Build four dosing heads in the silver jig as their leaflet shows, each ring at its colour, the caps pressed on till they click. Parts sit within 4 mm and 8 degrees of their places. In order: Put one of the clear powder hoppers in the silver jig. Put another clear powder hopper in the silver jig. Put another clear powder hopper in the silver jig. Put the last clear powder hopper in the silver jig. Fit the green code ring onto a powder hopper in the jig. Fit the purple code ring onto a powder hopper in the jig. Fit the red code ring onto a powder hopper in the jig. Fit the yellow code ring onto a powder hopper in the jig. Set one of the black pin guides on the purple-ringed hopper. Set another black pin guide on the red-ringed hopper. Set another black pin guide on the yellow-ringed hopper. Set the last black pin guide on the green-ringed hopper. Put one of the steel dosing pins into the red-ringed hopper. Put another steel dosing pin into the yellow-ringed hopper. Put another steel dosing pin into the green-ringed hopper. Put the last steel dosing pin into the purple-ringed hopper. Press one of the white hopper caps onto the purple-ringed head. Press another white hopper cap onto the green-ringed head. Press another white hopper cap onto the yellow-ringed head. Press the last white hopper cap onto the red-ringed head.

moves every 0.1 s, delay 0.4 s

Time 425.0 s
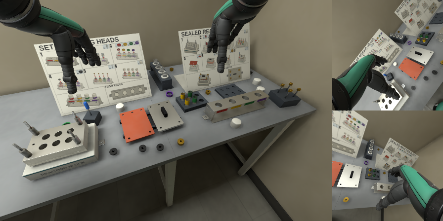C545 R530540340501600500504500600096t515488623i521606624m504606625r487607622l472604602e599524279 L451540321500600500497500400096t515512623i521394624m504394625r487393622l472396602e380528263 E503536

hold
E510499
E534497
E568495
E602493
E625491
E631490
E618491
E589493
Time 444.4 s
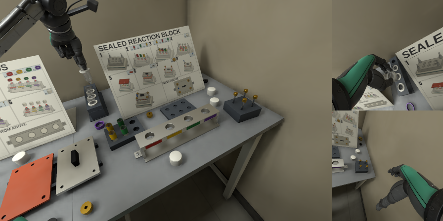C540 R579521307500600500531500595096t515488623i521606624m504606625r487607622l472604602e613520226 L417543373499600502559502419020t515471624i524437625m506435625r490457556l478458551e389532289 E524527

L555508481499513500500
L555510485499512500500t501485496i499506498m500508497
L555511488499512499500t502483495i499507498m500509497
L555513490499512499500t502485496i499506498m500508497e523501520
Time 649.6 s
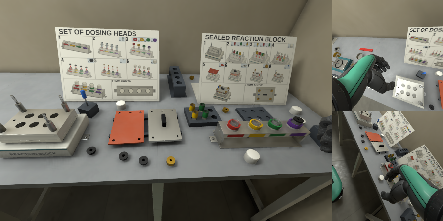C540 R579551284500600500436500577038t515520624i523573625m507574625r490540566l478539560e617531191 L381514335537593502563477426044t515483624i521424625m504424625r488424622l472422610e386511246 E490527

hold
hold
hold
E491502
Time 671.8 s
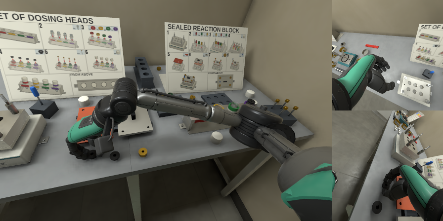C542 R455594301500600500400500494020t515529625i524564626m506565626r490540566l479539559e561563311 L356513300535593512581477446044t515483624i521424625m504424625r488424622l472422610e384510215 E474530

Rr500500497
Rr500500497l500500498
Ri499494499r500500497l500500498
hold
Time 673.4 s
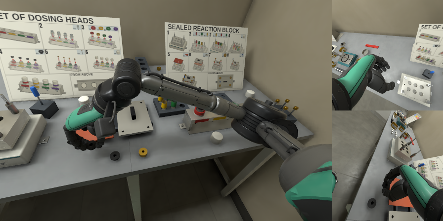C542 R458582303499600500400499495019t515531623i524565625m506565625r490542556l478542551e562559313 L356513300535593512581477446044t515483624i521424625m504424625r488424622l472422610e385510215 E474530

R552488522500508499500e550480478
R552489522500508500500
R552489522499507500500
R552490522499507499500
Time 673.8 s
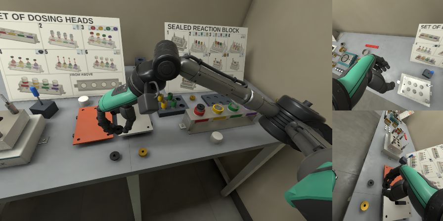C542 R476574311499600501400499505019t515531623i524565625m506565625r490542556l478542551e578554310 L356513300535593512581477446044t515483624i521424625m504424625r488424622l472422610e384510215 E474530

R552490522500507499500
R552490522500508500500
R552490522500508500500
R552490522500507499500
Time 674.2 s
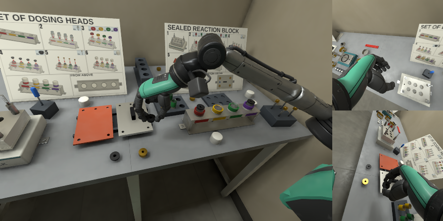C542 R497570320499600500401499515019t515531623i524565625m506565625r490542556l478542551e597546300 L356513300535593512581477446044t515483624i521424625m504424625r488424622l472422610e384510215 E474530

R552492522500507499500
R552493522499507500500e514480469
R553496522499508500500
R550499522500508500500t500510497r500501500
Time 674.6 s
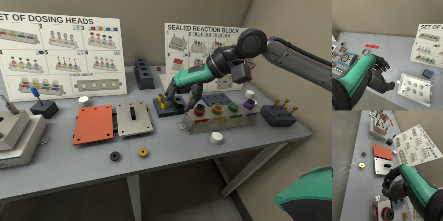C542 R518566329499600501403499526019t515531623i524565625m506565625r490542556l478542551e612535285 L356513300535593512581477446044t515483624i521424625m504424625r488424622l472422610e384510215 E474530

R543505518500507499500
R533509514500506499500
R520512508500505499500
R510511504500504500500
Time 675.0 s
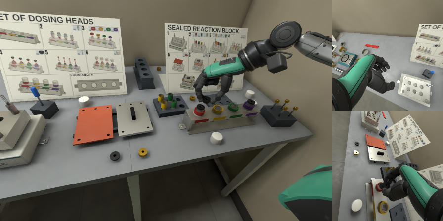C542 R539564338499600500407499536019t515531623i524565625m506565625r490542556l478542551e618526272 L356513300535593512581477446044t515483624i521424625m504424625r488424622l472422610e384510215 E474530

hold
hold
hold
R500500500
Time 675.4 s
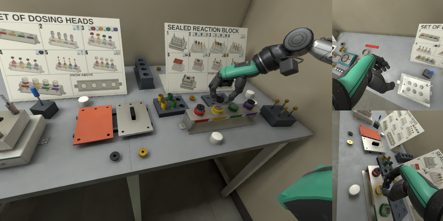C542 R550568344500600500410500543019t515531623i524565625m506565625r490543556l478542551e619522266 L356513300535593512581477446044t515483624i521424625m504424625r488424622l472422610e384510215 E474530

R502501500
R503503500
R503504500
R501505500
R500504499
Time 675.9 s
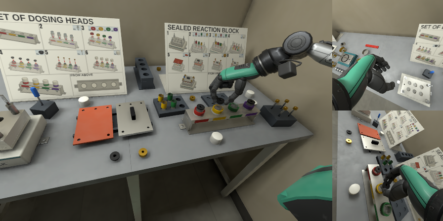C542 R551569344499600500410499544019t515531623i524565625m506565625r490543556l478542551e620522266 L356513300535593512581477446044t515483624i521424625m504424625r488424622l472422610e384510215 E474530

R500503499
R500502500
R500503500
R500503500
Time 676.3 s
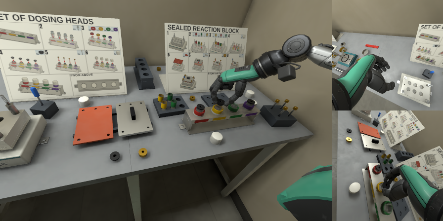C542 R552571344499600500410499544019t515531623i524565625m506565625r490543556l478542551e620522265 L356513300535593512581477446044t515483624i521424625m504424625r488424622l472422610e384510215 E474530

R500503500
R500502500
R500502500
R500503499
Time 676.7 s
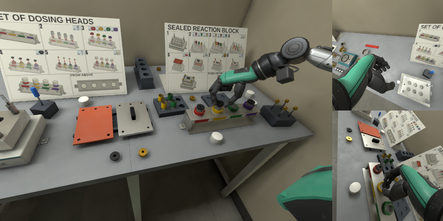C542 R552572344499600500410499544019t515531623i524565625m506565625r490543556l478542551e620522265 L356513300535593512581477446044t515483624i521424625m504424625r488424622l472422610e384510215 E474530

R500503499t502510498i499494498
R500503500
R500503500
R500504500
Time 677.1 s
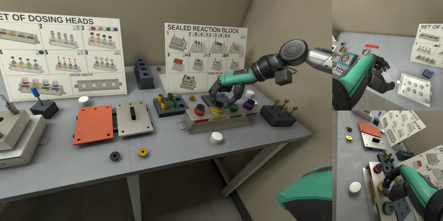C542 R552573344499600500410499544019t515531623i524565625m506565625r490543556l478542551e620522265 L356513300535593512581477446044t515483624i521424625m504424625r488424622l472422610e384510215 E474530

R500500500
R500499500
hold
hold
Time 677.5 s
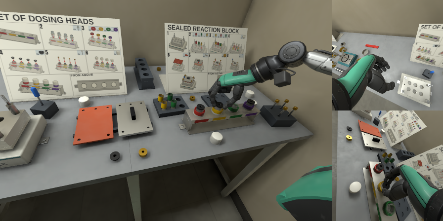C542 R552574344499600500410499544019t515530624i524564625m506565624r490543556l478542551e620522265 L356513300535593512581477446044t515483624i521424625m504424625r488424622l472422610e384510216 E474530

hold
hold
Rt500505499i500497500m500498500
Rt500500499i500499500m500499500
Rt500499500i500501500m500501500
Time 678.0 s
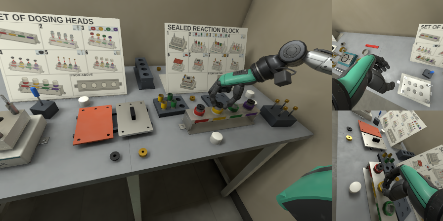C542 R552573344499600500410499544019t515530624i524564625m506565624r490543556l478542551e620522265 L356513300535593512581477446044t515483624i521424625m504424625r488424622l472422610e384510215 E474530

Rt500499500i500502500m500502500
Rt500498500i500503500m500503500
Rt500497500i500503500m500503500
Rt500494500i500505500m500505500r500498503l500499503
Rr500497504
